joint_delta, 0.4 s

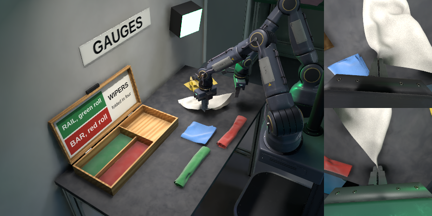R joints -12 32 8 121 -44 37 26, 384 -109 81, 9 0 -100, 50 -87 4, 2. L joints -52 64 -53 92 35 51 -34, 489 55 67, 0 0 -100, -46 -89 0, 2. Torso joints 493. Base. Camera -94 1193 1068, 48 -63 -62, -82 -56 -7

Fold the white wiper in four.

R519446567467580637358498 L469451476461431598500498 B500500500
